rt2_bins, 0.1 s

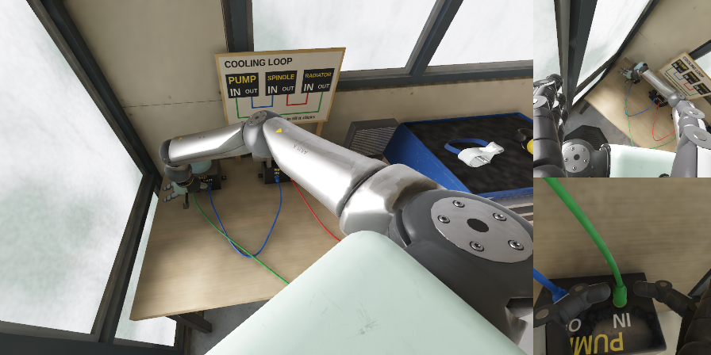R 711 -105 891, 37 -9 -93, 39 92 7, 24, tips 0 -22 129, 23 103 129, 0 20 131, -23 102 130. L 187 229 1621, 77 -18 -62, 8 -92 38, 126, tips 0 76 145, 23 -74 147, 0 -74 147, -23 -74 147. Base. Head -36 49. Camera 116 -45 1569, 53 -39 -75, -59 -81 0

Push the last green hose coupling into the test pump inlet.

0 128 128 128 128 126 126 207 128 128 128 128 128 128 128 128 128 128 128 128 128 128 128 128 128 128 0 128 128 128 128 128 128 128 128 128 128 128 128 128 128 128 128 128
